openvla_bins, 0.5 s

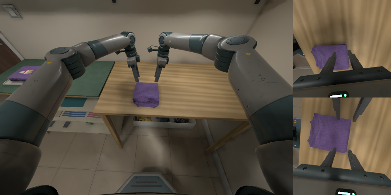R 70 -141 780, -15 70 70, 3 -70 71, 50. L -66 -143 780, 15 71 69, 3 -70 71, 50. Base. Head 0 48. Camera 576, 0 -67 -75

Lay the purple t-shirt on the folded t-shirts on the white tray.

126 171 84 143 126 126 116 127 169 86 142 126 125 117 128 128 128 128 128
